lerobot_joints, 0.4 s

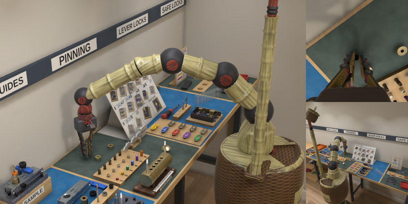R joints -26 44 20 56 0 60 56, 714 338 31, 0 0 -100, -49 -87 0, 12. Torso joints 176. Base. Camera -401 1773 1137, 43 -79 -43, -88 -47 0
{"j1.pos": -26.2, "j2.pos": 43.9, "j3.pos": 19.6, "j4.pos": 56.0, "j5.pos": 0.1, "j6.pos": 59.9, "j7.pos": 55.7, "grip.pos": 9, "t1.pos": 176.5, "forward.pos": 0.0, "left.pos": 0.0, "turn_left.pos": 0.0}

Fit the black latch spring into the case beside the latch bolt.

{"j1.pos": -24.9, "j2.pos": 36.2, "j3.pos": 19.3, "j4.pos": 60.6, "j5.pos": 0.1, "j6.pos": 63.1, "j7.pos": 55.7, "grip.pos": 7, "t1.pos": 176.6, "forward.pos": 0.0, "left.pos": -0.1, "turn_left.pos": 0.0}
